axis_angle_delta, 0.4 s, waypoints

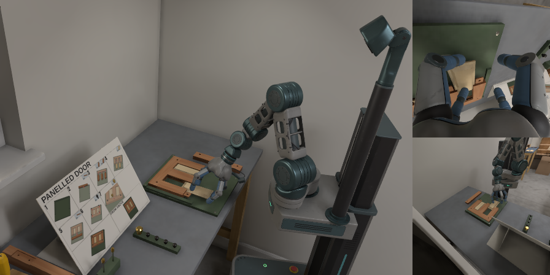R 442 37 858, 47 25 -85, 75 40 53, 96, tips 0 -57 157, 58 0 157, 0 58 157, -58 0 157. Base. Camera 418 1279 1850, 3 -86 -51, -99 -9 10

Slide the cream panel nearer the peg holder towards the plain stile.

position: 4.7 -1.5 0.0; rotation: -0.59 -0.25 -0.77 0.1; gripper: 9.6; thumb: 0.0 0.0 0.1; index: 0.0 0.0 0.0; middle: 0.0 0.0 0.0; ring: 0.0 0.0 0.0
base: 0.0 0.0 0.0
